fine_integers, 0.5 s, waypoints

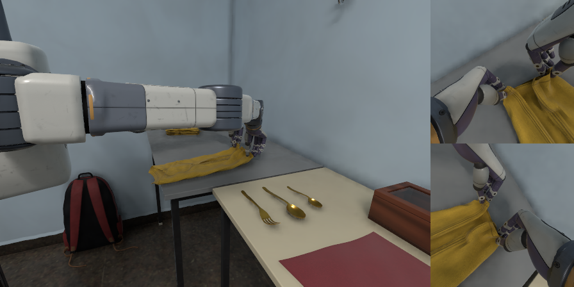R 751 -16 825, -10 9 -99, 91 41 -5, 0, tips 15 37 125, 22 52 126, 2 52 126, -13 46 122, -28 49 110. L 781 98 824, -7 -18 -98, -97 24 3, 0, tips 14 -44 124, 19 -56 127, 5 -49 126, -13 -47 122, -28 -49 109. Camera 119 -618 1142, 57 76 -31, 80 -60 0
75088,-1619,82478,-16358,-25258,-404,0,1544,3689,12490,2232,5155,12606,247,5192,12614,-1275,4649,12180,-2768,4885,10964,78099,9759,82426,18331,-23364,1413,0,1420,-4426,12414,1928,-5625,12700,545,-4865,12641,-1251,-4722,12194,-2764,-4851,10944

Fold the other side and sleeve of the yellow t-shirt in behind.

74664,-1608,83982,-16334,-25357,-545,0,1839,6915,10999,1909,3253,11754,441,4173,12069,-1275,4642,12180,-2753,4925,10962,77675,9846,84038,18335,-23399,1636,42,1839,-7309,10952,1972,-3463,11816,508,-3866,12112,-1248,-4757,12153,-2754,-4847,10944
